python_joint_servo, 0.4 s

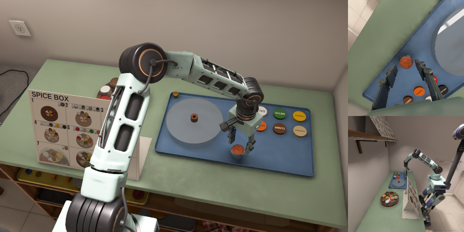R joints 3 55 -46 94 48 52 -35, 470 -307 83, 0 -1 -100, 55 84 -1, 60. Torso joints 395. Base. Camera -165 -257 1043, 59 18 -79, 22 -97 -6
arm.servo_j([0.060, 0.961, -0.804, 1.636, 0.830, 0.913, -0.604])
arm.gripper.move(0.060)
torso.move(0.395)
base.move(0.000, 0.000, 0.000)

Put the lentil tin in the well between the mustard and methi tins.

arm.servo_j([0.061, 0.972, -0.793, 1.643, 0.838, 0.891, -0.606])
